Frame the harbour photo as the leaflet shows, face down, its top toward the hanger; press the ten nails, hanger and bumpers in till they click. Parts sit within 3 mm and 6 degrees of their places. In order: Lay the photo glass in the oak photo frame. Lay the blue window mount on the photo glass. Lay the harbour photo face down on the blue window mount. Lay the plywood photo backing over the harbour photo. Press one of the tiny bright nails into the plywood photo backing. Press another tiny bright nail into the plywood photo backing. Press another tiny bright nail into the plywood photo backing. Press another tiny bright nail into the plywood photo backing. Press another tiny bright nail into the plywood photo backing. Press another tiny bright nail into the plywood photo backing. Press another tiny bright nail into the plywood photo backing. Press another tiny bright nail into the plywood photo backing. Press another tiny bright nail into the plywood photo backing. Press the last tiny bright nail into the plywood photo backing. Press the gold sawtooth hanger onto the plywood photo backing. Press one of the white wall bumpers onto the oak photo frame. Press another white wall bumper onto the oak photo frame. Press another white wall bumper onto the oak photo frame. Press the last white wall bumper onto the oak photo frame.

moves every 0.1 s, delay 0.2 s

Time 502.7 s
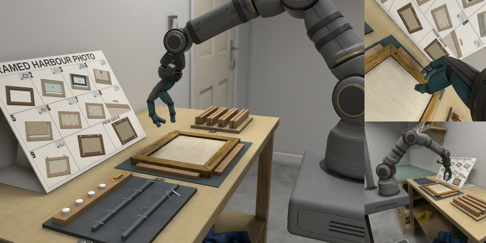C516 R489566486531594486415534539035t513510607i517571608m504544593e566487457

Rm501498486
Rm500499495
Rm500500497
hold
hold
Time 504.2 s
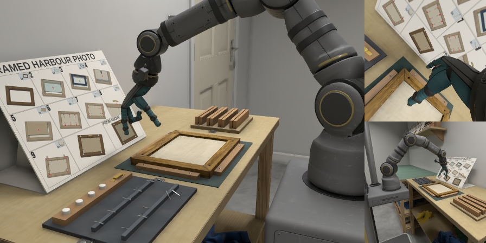C516 R474566470532594486415535539061t513489603i513589604m505537563e552487442

hold
hold
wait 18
R500499500t500504501i500497501
Rt500509500i500489498
R497498495500503501500t500513495i500483489
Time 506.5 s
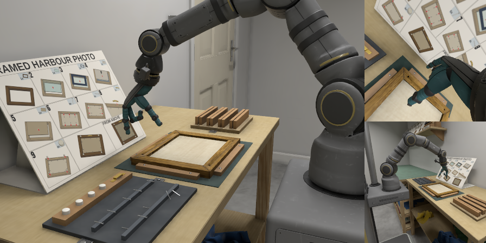C516 R474566470531594486415534539060t513490603i513588604m505537563e552487442

R494499489501507501500t500514489i500485487
R487501476502515503500t500512488i500490490
R482503465503523504500t500511491i501490496
R477505453504531505500t501511495i501490499
R476508445504537506500t501509498i502488500
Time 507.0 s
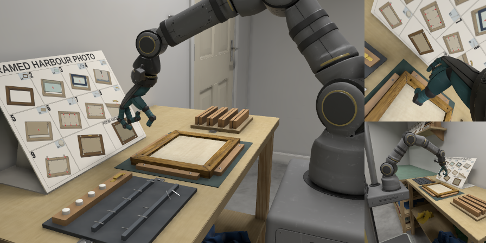C516 R471566464527595484420532551029t513510593i513566592m505537563e550486438

R477509440506541506500t501510499i501489500
R480510438507544506500t501508500i501495500
R485510433508547505500i501496500
R490511427510550504500t500506500i500498500
R496511419511553503500t500499499i501494498m500500499
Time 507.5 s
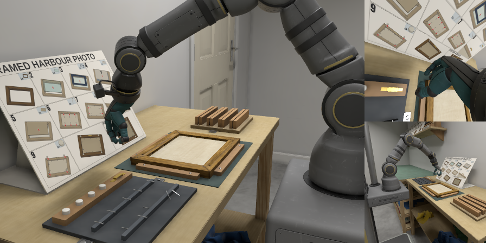C516 R462570441510597480458522588009t514523591i515554592m505536563e541486423

R502513411512555502500t500497500i500499500
R507513407512554500500t500501500e463543451
R512512407511551498500
R513512417509544497500i500499500m500500501
R513512430507535497500t501507496i501492496m500500499
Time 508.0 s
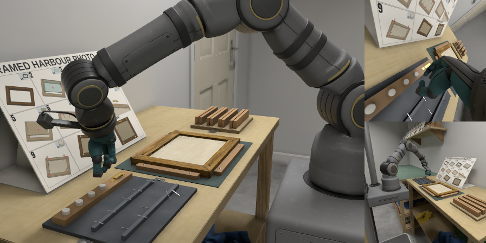C516 R461575406498600493528507596006t514525591i515551592m505536562e528499403

R510513451504524498500t500501500i499500500m500500501
R507513470502515498500i499502501
R504512486m500500501
R502509494
R501506499i500501500
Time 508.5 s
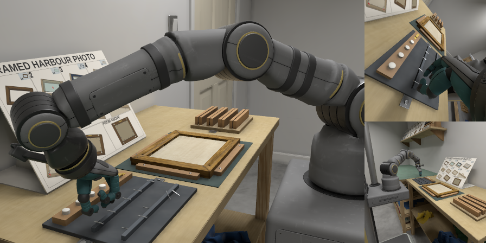C516 R464580386500600500559500581003t515527590i515550592m505536563e521514393

R500502500
hold
hold
hold
R500501501
R500503502
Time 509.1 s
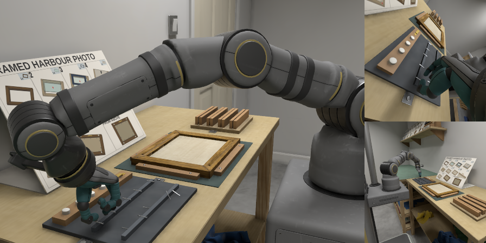C516 R464582386501600500559500580004t515527591i515551592m505536563e521515392

R500506502500499501500
R500508502
R500507501
R500506501
hold
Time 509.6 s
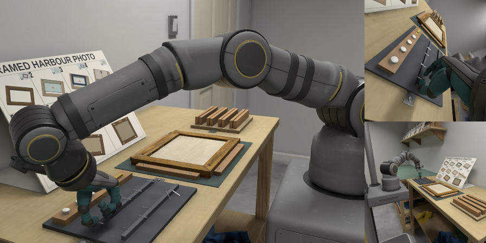C516 R464584386500600500559500581004t515527591i515551592m505536563e521516392

hold
Rt500503500i500497500
Rt500505500i500495500
Rt500505500
Rt500504500i500496501
Rt500503500i500496500
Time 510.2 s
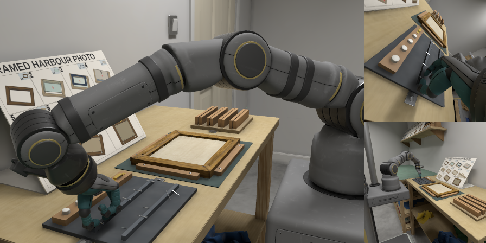C516 R464585386500600500559500581000t514530591i515548591m505536563e521516392

Rt500503500i500496500
Rt500504500
Rt500500499i500499500
Rt501502498i501497499m500500499
Rt501503498i501496498m500500497
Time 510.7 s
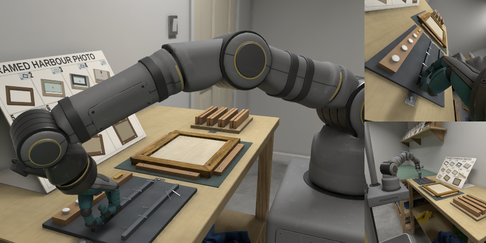C516 R464585386500600500559500581000t514534591i516544592m505536562e521516392

hold
Rm500500497
Rm500500497
hold
Rm500500497
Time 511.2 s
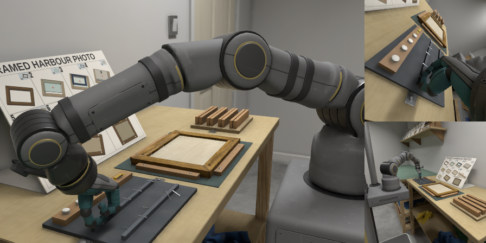C516 R464585386500600500559500581000t515533590i516544591m505536559e521516392

hold
hold
R500497501m500501498
R500494501
R500489502
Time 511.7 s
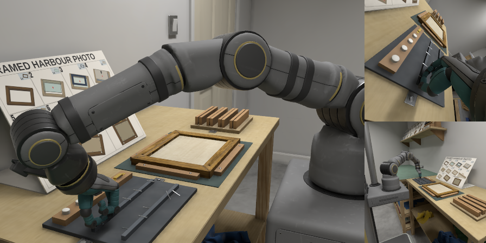C516 R464585386500600500559500581000t515533590i516544591m505537555e521516392

R501486504
R503486511500499500500
R505487519500498500500
R508490532500497500500
R510493544500497500500
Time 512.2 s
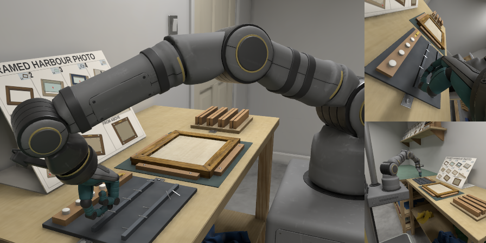C516 R465581388500600500558500581000t515533591i516543591m505537554e522512394

R513497556500497499500
R515498563500496499500e514469530
R516499567499496499500
R517499568499495500500
R517499569500495500500
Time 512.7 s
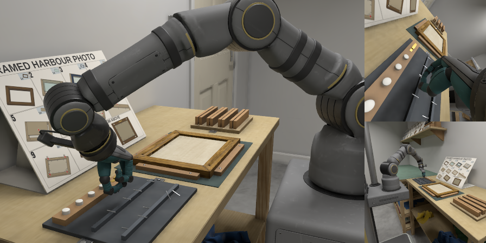C516 R470579409500600500554500584000t515533591i516543591m505537554e527499404

R518499569500495500500
R517499570500496499500
R517500570500496499500
R517500570500496499500t501505498
R517500569500495500500
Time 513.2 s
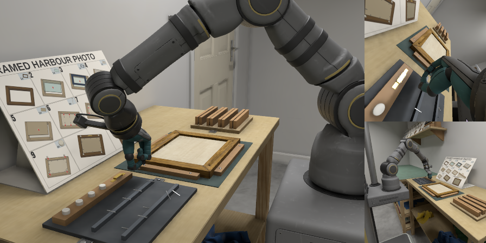C516 R477579437501600499548501588000t515533591i516543591m505537554e533491413

R517500567500495500500
R516501563500496500500
R513503553500497500500
R510507541500497500500
R507511527
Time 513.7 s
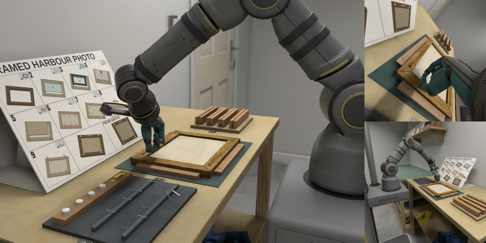C516 R483579462501600499543501590000t515534591i516543591m505537554e537489421

R504514515
R502514507
R501512503
hold
hold
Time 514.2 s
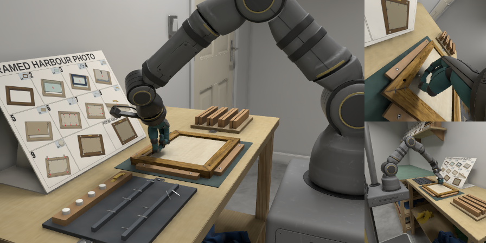C516 R485584469501600499541501591000t515534591i516543591m505537554e536491424

R500501500
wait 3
R499499500
R498499500501500499500
R497499501
R496500502
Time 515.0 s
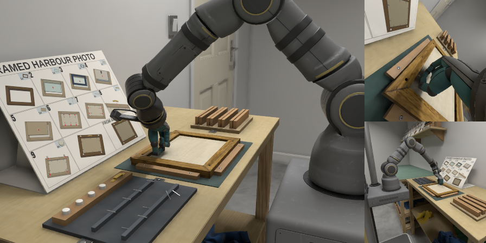C516 R485585469501600499541501591000t515534591i516543591m505537554e535491424

R495500502t501505496i500497499
R495501502500500501500
R495500501
R495500502500500502500
R495500502
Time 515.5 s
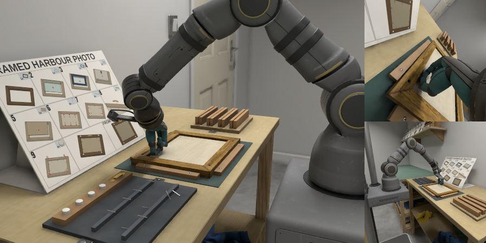C516 R483585470502600500541500591000t515533591i516543591m505537554e534492424

R496500502
hold
R498500501
hold
hold
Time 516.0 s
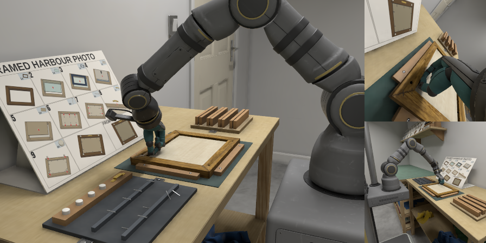C516 R482585470500600500542500591000t515533591i516543591m505537554e534493424

hold
Rt500503498i500499500
R500501500t501500500i500499500
Rt500499500i500501500
R501500499
R501495499t500499500i500501500e503498503
